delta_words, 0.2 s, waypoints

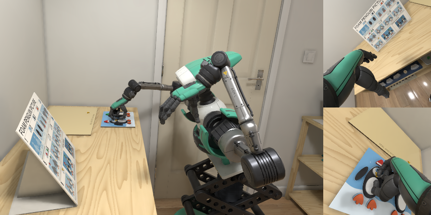R -214 543 1458, 9 100 1, -99 9 -14, 4, tips 18 33 106, 18 60 106, 6 44 74, -10 40 66, -22 39 59. L 80 289 822, -1 100 0, 99 1 13, 96, tips 15 12 123, 21 -106 124, 4 -106 125, -13 -107 122, -28 -104 102. Base. Camera 561, 2 29 96, 100 -7 0

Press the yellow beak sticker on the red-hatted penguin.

R up 9 tipaway 0 open 3t500498500i499504503m500500500r500500500l501500500 L left 1 up 1 tipright 1 B500500500
